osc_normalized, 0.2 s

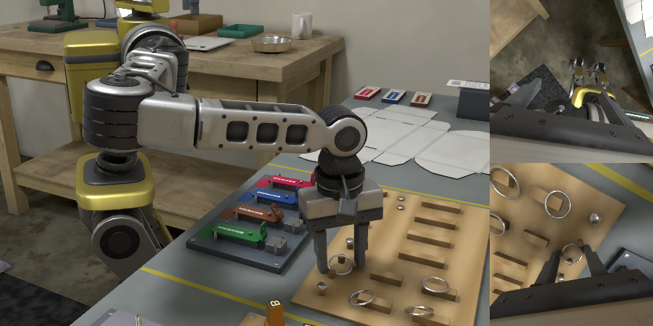R 263 -550 15, 9 -1 -100, -99 9 -9, 47. L 180 214 303, 0 0 -100, 0 -100 0, 110. Base. Camera -52 -1162 457, 24 89 -39, 96 -26 0

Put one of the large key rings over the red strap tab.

[0.000, 0.000, 0.000, 0.000, 0.000, 0.000, 0.41, 0.000, 0.000, 0.000, 0.000, 0.000, 0.000, -1.00, 0.000, 0.000, 0.000]
